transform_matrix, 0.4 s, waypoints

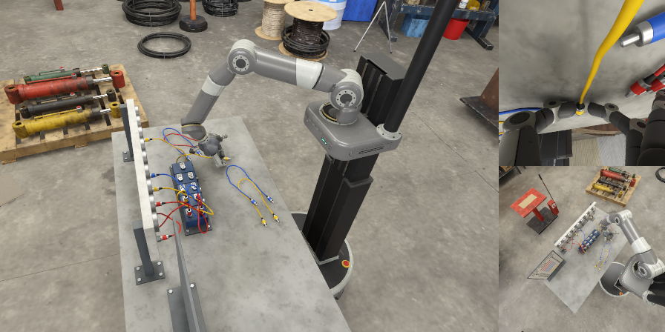R 417 -292 849, -54 1 -84, -23 -96 14, 17, tips 0 -21 157, 30 124 157, 0 19 160, -30 125 157. Base. Camera 835 868 1989, -32 -65 -69, -93 37 8
matrix: 0.809 -0.227 -0.542 0.417 -0.265 -0.964 0.007 -0.292 -0.524 0.138 -0.840 0.849; gripper: 0.017; thumb: 0.000 -0.021 0.157; index: 0.030 0.124 0.157; middle: 0.000 0.019 0.160; ring: -0.030 0.125 0.157
base: 0.000 0.000 0.000

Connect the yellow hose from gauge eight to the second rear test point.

matrix: 0.811 -0.227 -0.539 0.417 -0.266 -0.964 0.004 -0.293 -0.520 0.140 -0.842 0.845; gripper: 0.012; thumb: 0.000 -0.017 0.158; middle: 0.000 0.014 0.160
